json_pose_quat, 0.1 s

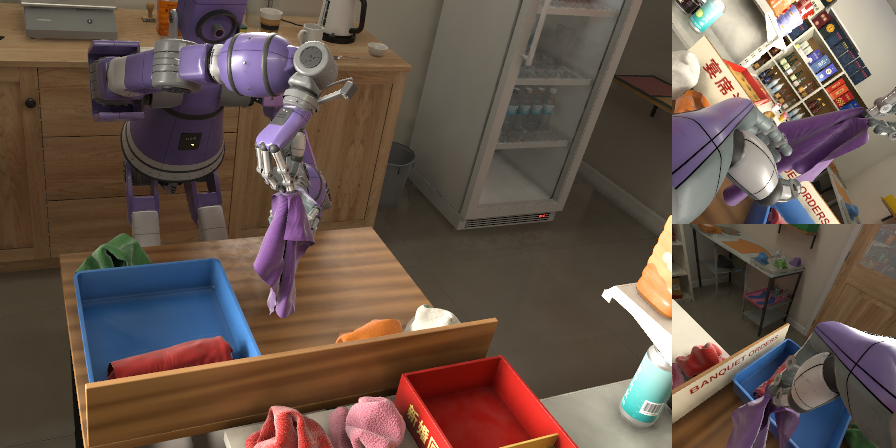R 649 21 337, 27 11 -96, 38 -92 0, 0, tips 14 39 125, 23 46 124, 4 48 126, -13 47 122. L 569 59 205, 60 -80 -1, -80 -60 2, 30, tips 15 -24 124, 21 -69 126, 4 -70 125, -13 -70 122. Base. Camera 1634 -404 927, -75 41 -52, 39 91 16
{"right": {"position": [0.649, 0.021, 0.337], "rotation": [0.028, -0.970, -0.193, -0.144], "gripper": 0.000, "thumb": [0.014, 0.039, 0.125], "index": [0.023, 0.046, 0.124], "middle": [0.004, 0.048, 0.126], "ring": [-0.013, 0.047, 0.122]}, "left": {"position": [0.569, 0.059, 0.205], "rotation": [0.319, 0.640, -0.311, 0.626], "gripper": 0.030, "thumb": [0.015, -0.024, 0.124], "index": [0.021, -0.069, 0.126], "middle": [0.004, -0.070, 0.125], "ring": [-0.013, -0.070, 0.122]}, "base": [0.000, 0.000, 0.000]}

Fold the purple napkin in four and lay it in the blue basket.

{"right": {"thumb": [0.017, 0.060, 0.117], "index": [0.020, 0.038, 0.120], "middle": [0.005, 0.041, 0.122], "ring": [-0.013, 0.048, 0.122]}, "left": {"position": [0.578, 0.047, 0.205], "rotation": [0.304, 0.644, -0.300, 0.635], "middle": [0.004, -0.069, 0.126]}}
